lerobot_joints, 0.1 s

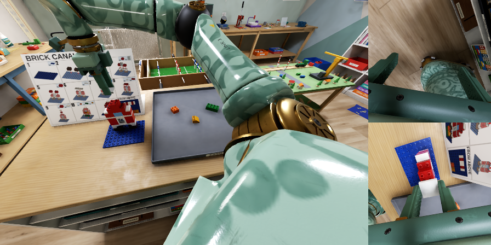R joints 129 37 -102 77 -114 120 -43, 601 -251 1003, 0 -1 -100, 66 -76 1, 31. L joints 30 44 -39 122 87 -124 93, 396 240 666, 0 0 -100, 0 -100 0, 110. Torso joints 194. Base. Head -58 46. Camera 176 -68 1227, 37 -59 -72, -85 -53 0
{"right_j1.pos": 128.6, "right_j2.pos": 37.2, "right_j3.pos": -101.9, "right_j4.pos": 77.2, "right_j5.pos": -113.8, "right_j6.pos": 119.5, "right_j7.pos": -42.5, "right_grip.pos": 28, "left_j1.pos": 29.9, "left_j2.pos": 44.3, "left_j3.pos": -39.5, "left_j4.pos": 121.8, "left_j5.pos": 86.9, "left_j6.pos": -123.8, "left_j7.pos": 93.0, "left_grip.pos": 100, "t1.pos": 193.8, "forward.pos": 0.0, "left.pos": 0.0, "turn_left.pos": 0.0, "pan.pos": -58.0, "tilt.pos": 46.0}

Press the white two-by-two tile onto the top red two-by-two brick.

{"right_j1.pos": 124.4, "right_j2.pos": 38.2, "right_j3.pos": -100.4, "right_j4.pos": 80.5, "right_j5.pos": -113.8, "right_j6.pos": 115.0, "right_j7.pos": -39.5, "right_grip.pos": 18, "left_j1.pos": 29.8, "left_j2.pos": 44.3, "left_j3.pos": -39.4, "left_j4.pos": 121.8, "left_j5.pos": 86.8, "left_j6.pos": -123.7, "left_j7.pos": 93.0, "left_grip.pos": 100, "t1.pos": 193.7, "forward.pos": 0.0, "left.pos": 0.0, "turn_left.pos": 0.0, "pan.pos": -58.0, "tilt.pos": 46.0}
